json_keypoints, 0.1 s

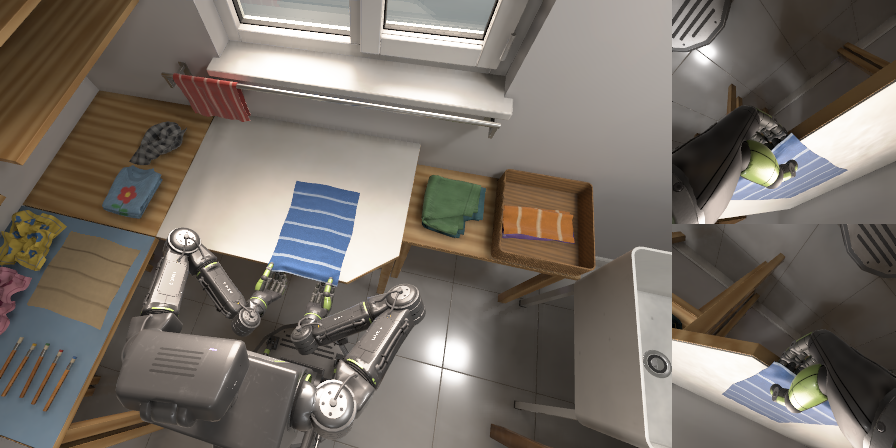R 358 -106 809, 100 1 -3, -3 0 -100, 25, tips 16 28 124, 21 66 125, 4 69 125, -13 70 121, -27 72 109. L 360 98 812, 100 0 -4, 4 1 100, 24, tips 15 -28 124, 21 -67 125, 4 -68 125, -13 -70 122, -28 -72 109. Base. Camera 143 -256 1887, 36 16 -92, 25 -97 -7
{"right": {"points": [238.0, -107.3, 812.0, 358.5, -106.3, 831.3, 357.4, -106.3, 786.5], "thumb": [15.6, 27.9, 123.5], "index": [20.9, 66.5, 125.1], "middle": [4.2, 68.8, 125.1], "ring": [-12.6, 69.7, 121.4], "little": [-27.4, 72.2, 109.1]}, "left": {"points": [239.7, 98.7, 816.2, 360.4, 98.4, 833.7, 358.7, 97.8, 789.5], "thumb": [15.5, -28.3, 123.6], "index": [21.1, -66.7, 125.0], "middle": [4.0, -68.4, 124.9], "ring": [-12.5, -69.8, 121.9], "little": [-27.5, -72.3, 108.9]}, "base": [0.0, 0.0, 0.000]}

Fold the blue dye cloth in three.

{"right": {"points": [237.9, -107.5, 814.0, 358.5, -106.5, 835.8, 357.2, -106.5, 786.0], "thumb": [15.1, 24.0, 124.5], "index": [20.9, 68.5, 125.6], "middle": [4.2, 69.1, 125.1], "ring": [-12.6, 69.6, 121.4]}, "left": {"points": [239.6, 98.4, 818.2, 360.4, 98.2, 838.3, 358.5, 97.6, 788.8], "thumb": [15.4, -24.2, 124.6], "index": [21.1, -69.6, 125.3], "middle": [4.0, -68.8, 125.4], "ring": [-12.6, -69.7, 121.9], "little": [-27.6, -72.1, 108.9]}}
